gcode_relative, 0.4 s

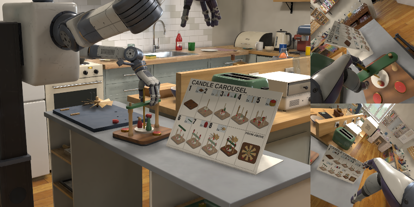R 409 -395 506, 0 0 -100, 100 0 0, 96, tips 15 -12 123, 21 106 124, 4 106 125, -13 107 122, -28 104 102. L 510 21 152, -4 0 -100, -19 98 1, 42, tips 15 -18 125, 23 -75 126, 7 -75 125, -10 -40 66, -22 -39 59. Base. Camera -543 -1424 563, 59 78 -23, 80 -60 0

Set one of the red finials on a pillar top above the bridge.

T2 G91 G1 X-0.1 Y-0.1 Z12.7 A0.0 B0.0 C0.0 S41.4
